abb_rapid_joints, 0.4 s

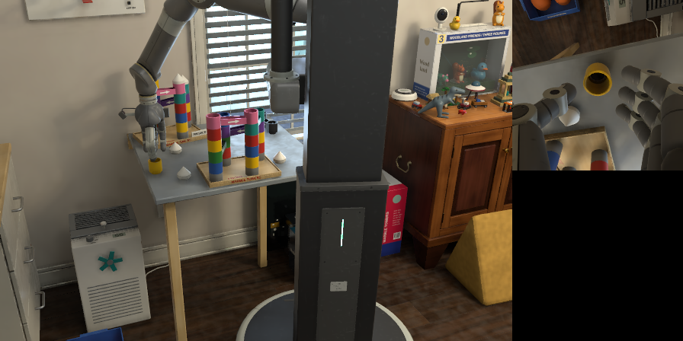R joints -69 71 -12 71 5 45 36, 370 572 806, 0 0 -100, 100 7 0, 58, tips 0 -41 175, 30 39 178, 0 40 178, -30 39 178. Torso joints 893. Base. Camera -1356 247 1526, 91 -2 -42, -2 -100 -1
MoveAbsJ [-68.7,71.5,-11.5,71.2,5.2,45.4,35.8], vmax, fine, tool0;
g_MoveTo 57.6;
Set_thumb [0.0,-41.4,175.4];
Set_index [30.3,39.3,178.2];
Set_middle [0.0,39.5,178.1];
Set_ring [-30.3,39.4,177.8];
Set_torso [893.2];
Set_base [0.0,0.0,0.0];

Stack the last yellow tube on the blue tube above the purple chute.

MoveAbsJ [-68.3,74.9,-11.0,69.1,6.2,43.4,36.7], vmax, fine, tool0;
g_MoveTo 54.9;
Set_thumb [0.0,-38.4,175.4];
Set_index [30.3,37.3,178.2];
Set_middle [0.0,37.5,178.1];
Set_ring [-30.3,38.4,177.8];
